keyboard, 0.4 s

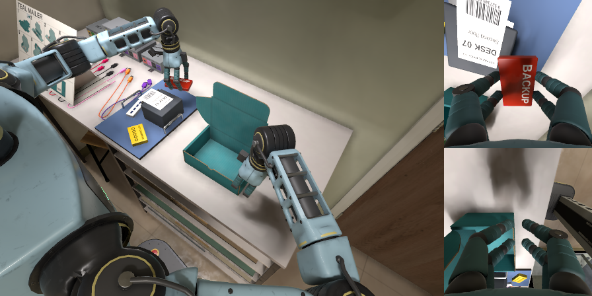R 87 595 329, -15 98 10, -57 0 -82, 12, tips 19 -14 131, 19 14 131, -19 14 131, -19 -14 131. L -147 578 758, 7 100 0, 25 -1 97, 50, tips 19 32 131, 19 -34 131, -19 -34 131, -19 33 131. Base. Camera 1591, 3 80 61, 100 -3 0

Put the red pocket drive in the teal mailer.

R> x1 L> d4 f4 s119 q30 x15
